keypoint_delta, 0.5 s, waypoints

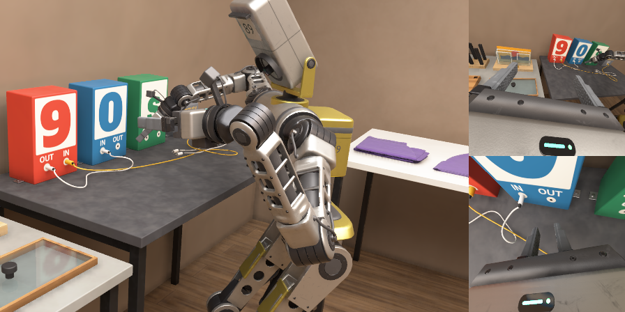R -288 486 1798, -64 77 4, 6 0 100, 30. L -106 227 981, -73 16 66, 67 2 74, 110. Base. Camera 580, 2 28 96, 100 -9 0

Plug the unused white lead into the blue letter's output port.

R592501653551500417493500403 L500500500 B500500500
